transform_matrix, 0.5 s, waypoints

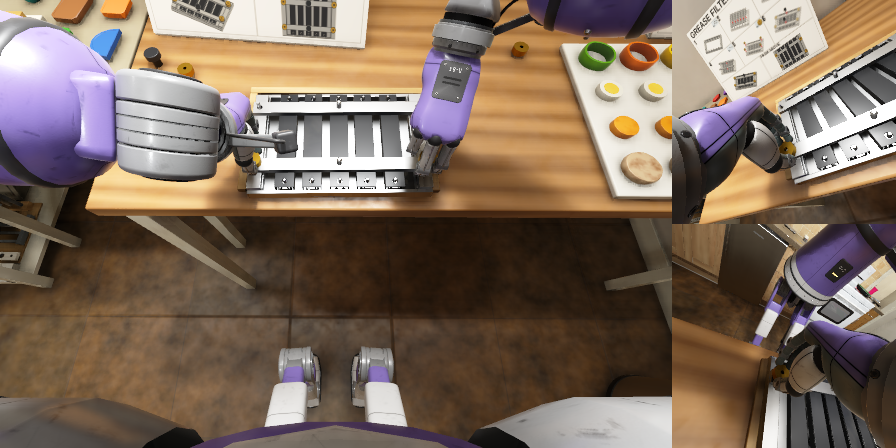R 388 -139 51, 0 0 -100, -96 29 0, 19, tips 14 30 124, 25 63 125, 6 64 125, -10 40 60. L 388 125 51, 0 0 -100, -99 -15 0, 19, tips 15 -28 125, 24 -60 126, 6 -63 125, -10 -41 60. Base. Head 0 69. Camera 132 0 433, 36 0 -93, 0 -100 0
right matrix: -0.287 -0.958 0.001 0.388 -0.958 0.287 -0.003 -0.139 0.003 -0.002 -1.000 0.051; gripper: 0.019; thumb: 0.014 0.030 0.124; index: 0.025 0.063 0.125; middle: 0.006 0.064 0.125; ring: -0.010 0.040 0.060
left matrix: 0.152 -0.988 0.002 0.388 -0.988 -0.152 0.003 0.125 -0.002 -0.002 -1.000 0.051; gripper: 0.019; thumb: 0.015 -0.028 0.125; index: 0.024 -0.060 0.126; middle: 0.006 -0.063 0.125; ring: -0.010 -0.041 0.060
base: 0.000 0.000 0.000
head: -0.001 1.200

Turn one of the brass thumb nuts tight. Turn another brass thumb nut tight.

right matrix: -0.948 -0.317 -0.002 0.387 -0.317 0.948 0.000 -0.141 0.002 0.001 -1.000 0.051; gripper: 0.003; thumb: 0.017 0.052 0.116; index: 0.022 0.051 0.122; middle: 0.005 0.052 0.121; ring: -0.010 0.041 0.057
left matrix: -0.728 -0.685 -0.002 0.385 -0.685 0.728 0.007 0.123 -0.003 0.006 -1.000 0.051; gripper: 0.003; thumb: 0.018 -0.052 0.117; index: 0.022 -0.047 0.121; middle: 0.005 -0.053 0.120; ring: -0.010 -0.042 0.056
